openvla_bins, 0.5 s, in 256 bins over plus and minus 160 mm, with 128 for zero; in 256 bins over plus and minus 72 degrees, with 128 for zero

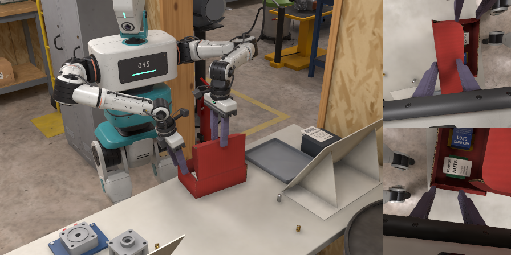R -40 143 1604, 25 78 58, 49 41 -77, 55. L 97 43 1539, 1 87 48, -53 -41 75, 45. Base. Camera 1812, -2 -87 -49

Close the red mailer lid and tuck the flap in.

128 129 128 128 128 128 109 115 133 174 113 137 123 89 128 128 128
